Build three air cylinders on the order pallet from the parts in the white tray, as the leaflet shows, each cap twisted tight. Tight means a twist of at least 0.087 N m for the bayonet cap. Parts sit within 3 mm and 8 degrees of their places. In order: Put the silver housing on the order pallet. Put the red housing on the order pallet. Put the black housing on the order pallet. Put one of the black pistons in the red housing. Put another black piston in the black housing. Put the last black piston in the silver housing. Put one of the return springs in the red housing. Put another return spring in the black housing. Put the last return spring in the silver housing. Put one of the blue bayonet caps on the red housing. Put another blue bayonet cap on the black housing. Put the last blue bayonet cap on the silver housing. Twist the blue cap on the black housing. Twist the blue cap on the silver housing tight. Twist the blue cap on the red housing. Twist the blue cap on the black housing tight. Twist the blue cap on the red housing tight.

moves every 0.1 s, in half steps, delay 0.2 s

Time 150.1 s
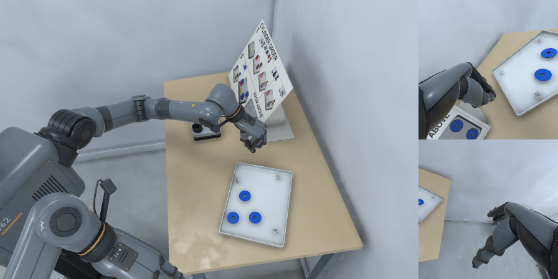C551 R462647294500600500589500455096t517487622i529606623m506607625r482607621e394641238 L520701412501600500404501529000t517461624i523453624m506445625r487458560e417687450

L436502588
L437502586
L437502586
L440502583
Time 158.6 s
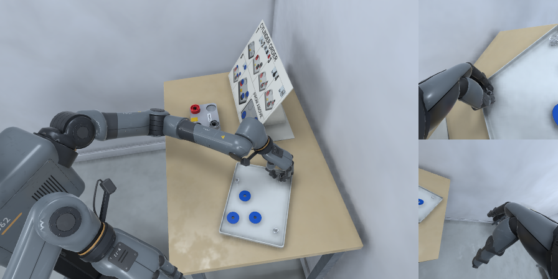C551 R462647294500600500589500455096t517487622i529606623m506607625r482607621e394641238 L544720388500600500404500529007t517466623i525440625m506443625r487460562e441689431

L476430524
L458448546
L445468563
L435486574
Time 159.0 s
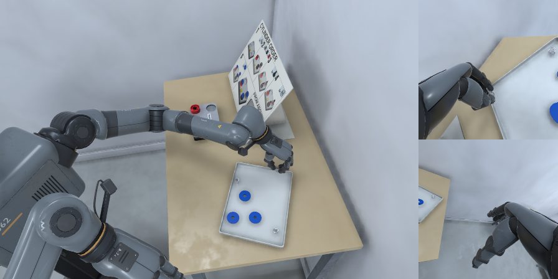C551 R462647294500600500589500455096t517487622i529606623m506607625r482607621e394641238 L542707391501600500404501529007t517465623i525440625m506443625r487460562e441685434

L431498578
L430500579
L428500578
L428502581
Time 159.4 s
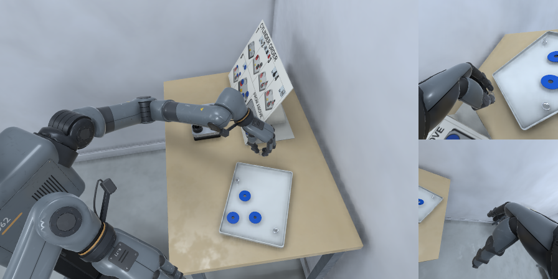C551 R462647295500600500590500455096t517487622i529606623m506607625r482607621e394641238 L528703406501600500404501529007t517465623i525440625m506443625r487460562e427686445

L428502581
L430502579
L430502579
L428502581
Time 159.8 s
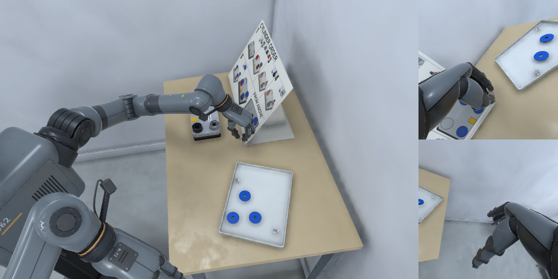C551 R462647294500600500589500455096t517487622i529606623m506607625r482607621e394641238 L513703423501600500404501529007t517465623i525440625m506443625r487460562e410689452

L428502581
L428502581
L428502581
L430502579
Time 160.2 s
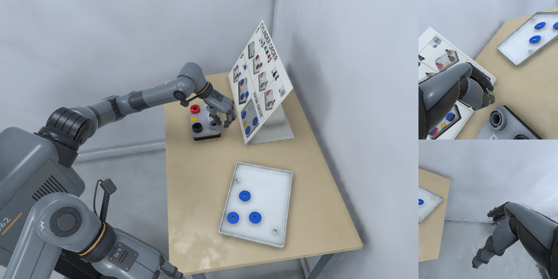C551 R462647294500600500589500455096t517487622i529606623m506607625r482607621e394641238 L497703440501600500404501529007t517465623i525440625m506443625r487460562e393691454

L430502579
L434502575t499497499i500502499r500499499
L442502569
L454504553
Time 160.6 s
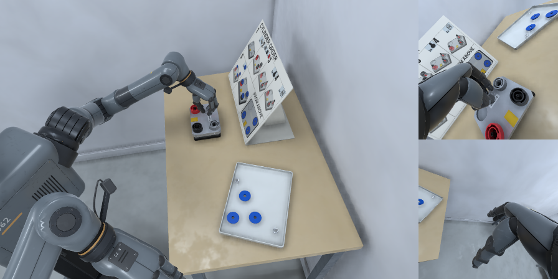C551 R462647294500600500589500455096t517487622i529606623m506607625r482607621e394641238 L481703457501600500404501529007t517465623i525440625m506443625r487460562e379692452

L466506537
L482504519
L496502507
hold
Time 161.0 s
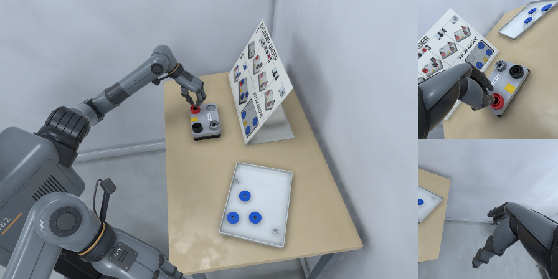C551 R462647295500600500589500455096t517487622i529606623m506607625r482607621e394641238 L471704469501600500404501529007t516466623i525440624m506443624r487459561e372692451

hold
L500508500
L500516500
L500516500
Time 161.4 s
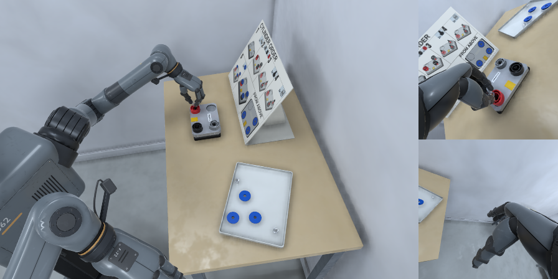C551 R462647294500600500589500455096t517487622i529606623m506607625r482607621e394641238 L470704470500600500404500529007t516466623i525440624m506444624r487459561e372692451

L500514500
L500512500
L499510499
Lt502496499m500501500
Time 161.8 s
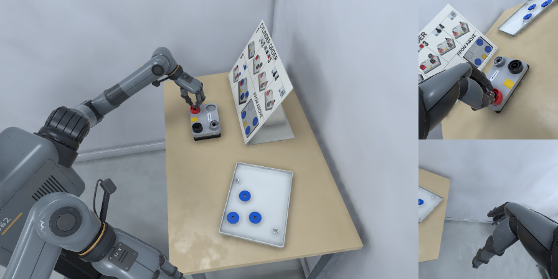C551 R462647294500600500589500455096t517487622i529606623m506607625r482607621e394641238 L470707470500600500404500529007t516466623i525440624m506444624r487459561e371693450

L500502500
hold
hold
Lt500497500
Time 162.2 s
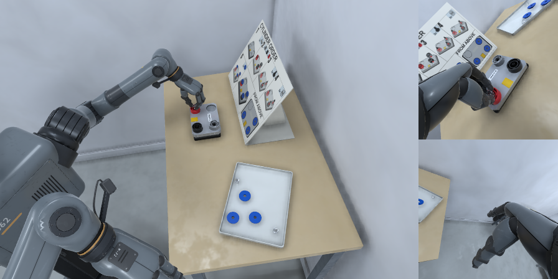C551 R462647294500600500589500455096t517487622i529606623m506607625r482607621e394641238 L470708470500600500404500529007t516465623i525440624m506443625r487459561e371693450

Lt500499500i500501500m500501500
Lt500501500i500499500m500499500
Lt500502500i500499500m500498500
Lt500502500i500498500m500497500
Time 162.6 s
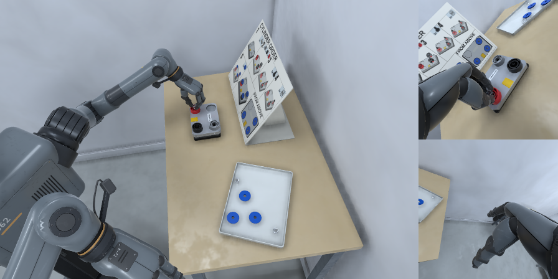C551 R462647294500600500589500455096t517487622i529606623m506607625r482607621e394641238 L470708470500600500404500529007t516465623i525440624m506443625r487459561e371693450

Lt500503500i500497500m500497500
Lt500505500i500495500m500496500
Lt500506500
Lt500506500
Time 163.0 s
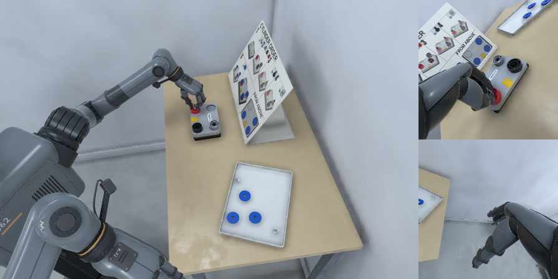C551 R462647294500600500589500455096t517487622i529606623m506607625r482607621e394641238 L470708470500600500404500529011t516466623i525438624m506441625r487459561e371693450

Lt500501500
L501498499t500499500
L505484488500502500500t500498500
L512470475500506500500t500502500i500496500m500494500r500500501
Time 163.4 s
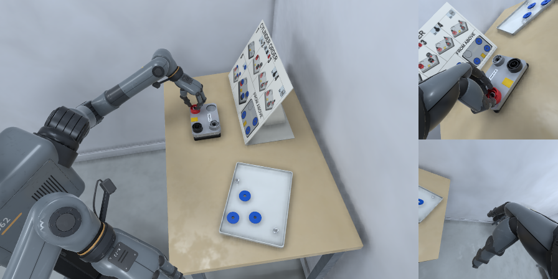C551 R462647294500600500589500455096t517487622i529606623m506607625r482607621e394641238 L470709470500600500404500529019t516472623i525434624m506438625r487459561e371693450

L527476446500514500500t500504500i500497500m500493500r500501503
L542490419500520500500r500501504
L548498406500524500500r500501504
L547500405500524500500
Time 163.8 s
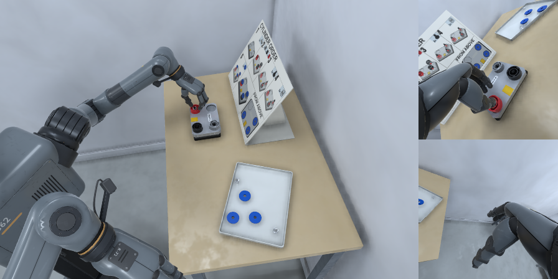C551 R462647295500600500589500455096t517487622i529606623m506607625r482607621e394641238 L474704462500600500407500536026t516474623i526431624m506432625r487459563e376692452

L547498405500524500500
L548498403499524499500r500500501
L547500402499524499500
L545500403500524500500
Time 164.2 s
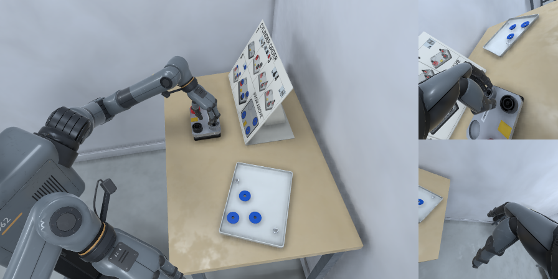C551 R462647294500600500589500455096t517487622i529606623m506607625r482607621e394641238 L484704443500600500414499551027t516475623i526431624m506431625r487460566e384692453

L547498405500524500500
L548498403499524499500
L548500403499524499500
L547500405499524499500
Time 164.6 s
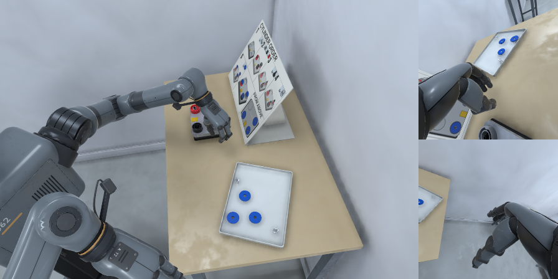C551 R462647294500600500589500455096t517487622i529606623m506607625r482607621e394641238 L495704422499600501425499566028t516475623i526431624m506431625r487460567e398690454

L548498406499524499500
L550498404499524499500
L548500403499524499500
L548500403499524499500
